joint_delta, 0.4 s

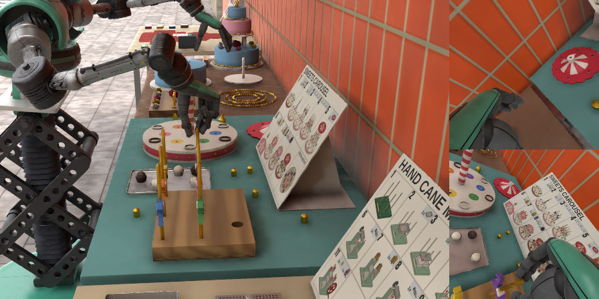R joints 38 71 -4 66 94 -89 -57, 472 -558 171, 0 0 -100, 76 65 1, 19, tips 14 22 124, 21 55 125, 6 56 126, -10 40 66, -21 39 60. L joints 93 57 -76 101 -109 71 -147, 574 218 210, -1 1 -100, -98 20 1, 96, tips 15 12 123, 21 -106 124, 4 -106 125, -13 -107 122, -28 -104 102. Torso joints 258. Base. Camera 415 -1719 573, 10 93 -37, 99 -11 -1

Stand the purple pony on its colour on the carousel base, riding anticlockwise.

R475502512498508509489500t500499500i501500500m500500500r500501500l500500500 L500500500500499500500500 B500500500
